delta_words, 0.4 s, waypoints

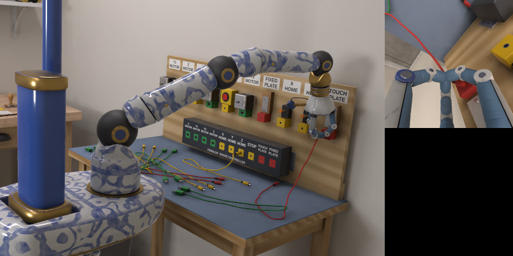R 442 359 1556, 16 97 20, 61 -25 75, 1, tips 0 -11 133, 7 -3 134, -6 -3 134. Base. Camera 582, 2 23 97, 100 -7 0

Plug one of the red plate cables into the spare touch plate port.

R right 9 up 3 away 10 tipaway 0 open 34t500524478i466487458m533487458
